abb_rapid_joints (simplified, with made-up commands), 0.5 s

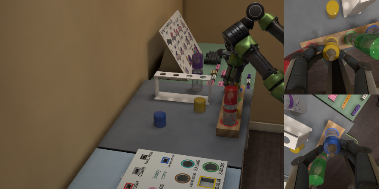R joints 13 -13 139 29 -96 143, 388 -237 157, 0 0 -100, -82 -57 0, 36, tips 0 -27 145, 12 26 146, -12 26 146. L joints -32 2 123 38 -105 118, 384 -42 157, 12 -3 -99, -32 -95 -1, 36, tips 0 27 145, 12 -27 146, -12 -27 146. Torso joints 643. Base. Camera 285 1402 831, 28 -85 -45, -96 -29 -5
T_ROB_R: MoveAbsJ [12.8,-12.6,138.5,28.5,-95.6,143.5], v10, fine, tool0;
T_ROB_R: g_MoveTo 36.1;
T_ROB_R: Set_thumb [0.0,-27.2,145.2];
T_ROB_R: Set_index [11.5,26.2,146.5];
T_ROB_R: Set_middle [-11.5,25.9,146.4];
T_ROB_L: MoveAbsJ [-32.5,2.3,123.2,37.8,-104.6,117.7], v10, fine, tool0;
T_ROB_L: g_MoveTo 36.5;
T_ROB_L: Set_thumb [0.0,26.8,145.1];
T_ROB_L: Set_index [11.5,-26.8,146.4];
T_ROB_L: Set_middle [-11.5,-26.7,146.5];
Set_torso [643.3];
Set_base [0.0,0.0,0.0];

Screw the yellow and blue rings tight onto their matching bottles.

T_ROB_R: MoveAbsJ [15.7,-10.5,134.6,39.0,-104.0,125.7], v100, fine, tool0;
T_ROB_R: g_MoveTo 21.1;
T_ROB_R: Set_thumb [0.0,-16.2,142.0];
T_ROB_R: Set_index [11.5,17.6,144.6];
T_ROB_R: Set_middle [-11.5,17.2,144.4];
T_ROB_L: MoveAbsJ [-42.6,-2.0,127.1,1.6,-84.2,168.4], v300, fine, tool0;
T_ROB_L: g_MoveTo 21.2;
T_ROB_L: Set_thumb [0.0,16.9,142.2];
T_ROB_L: Set_index [11.5,-19.7,144.3];
T_ROB_L: Set_middle [-11.5,-17.1,144.4];
Set_base [0.0,0.1,0.0];
